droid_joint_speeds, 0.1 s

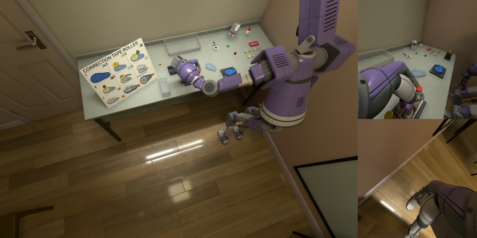R joints 12 19 -41 38 -130 23 -9, 76 -242 410, 48 19 -86, -87 -1 -49, 96, tips 15 -12 123, 21 106 124, 4 106 125, -13 107 122. L joints 34 59 3 66 108 -101 -43, 362 420 906, -43 -50 -75, -76 65 1, 5, tips 16 -32 125, 16 -59 126, 6 -44 69, -10 -42 61. Torso joints 448. Base. Camera -333 856 1917, 34 -16 -93, -31 -95 5

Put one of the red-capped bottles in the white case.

[0.00, 0.00, 0.00, 0.00, 0.00, 0.00, 0.00, 0.00, 0.000, 0.000, 0.000, 0.000, 0.000, 0.000, 0.000, 0.000, 0.000, 0.000, 0.000, 0.000, 0.00, 0.00, 0.00, 0.00, 0.00, 0.00, 0.00, 1.00, 0.000, 0.000, 0.000, 0.000, 0.000, 0.000, 0.000, 0.000, 0.000, 0.000, 0.000, 0.000, 0.000, 0.000, 0.000, 0.00]
